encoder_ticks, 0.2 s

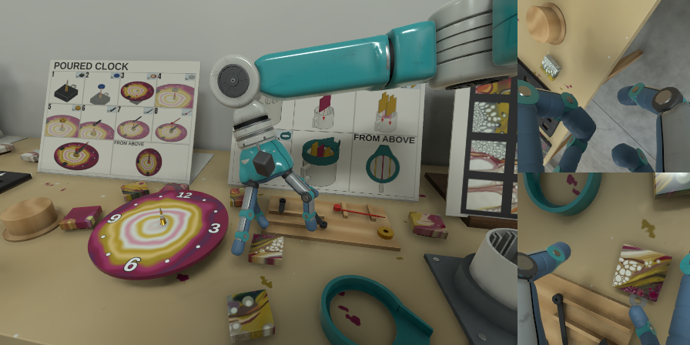R joints 58 46 -67 89 88 -101 39, 389 -254 909, -42 -11 -90, 87 23 -44, 80, tips 0 -47 124, 95 0 110, 0 46 123, -92 0 112. L joints 36 37 -30 120 36 -99 87, 481 203 1005, 50 -9 -86, -74 -57 -36, 32, tips 0 26 122, 19 0 91, 0 -20 123, -19 0 91. Torso joints 528. Base. Head -34 27. Camera 152 -51 1152, 74 -49 -45, -55 -83 0
2705,2569,1290,3065,3049,893,2491,80,0,-47,124,95,0,110,0,46,123,-92,0,112,2460,2469,1703,3414,2460,923,3039,32,0,26,122,19,0,91,0,-20,123,-19,0,91,528,0,0,2048,1667,2355

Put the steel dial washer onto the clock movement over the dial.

2695,2562,1284,3054,3037,904,2484,80,0,-47,124,97,0,108,0,46,123,-96,0,108,2461,2469,1703,3414,2460,923,3039,32,0,25,122,20,0,91,0,-20,122,-20,0,91,528,0,0,2048,1667,2355
